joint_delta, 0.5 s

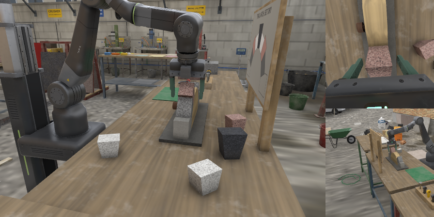R joints 7 34 65 11 82 84, 595 -87 135, 1 20 -98, 100 -5 0, 88. Torso joints 329. Base. Camera 654 -828 333, -18 93 -32, 98 19 1

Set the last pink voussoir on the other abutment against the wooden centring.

R515474423519587563500 B500500500
